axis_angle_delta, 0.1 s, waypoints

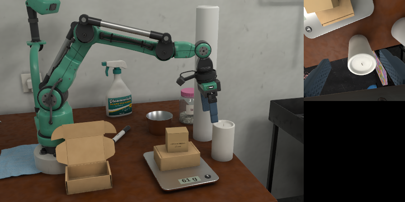R 392 -175 958, 14 -4 -99, 30 95 0, 76. Camera -92 -892 1293, 37 87 -33, 92 -40 -2

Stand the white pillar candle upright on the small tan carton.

position: 3.4 -0.1 -0.7; rotation: -0.34 -0.94 0.01 3.4
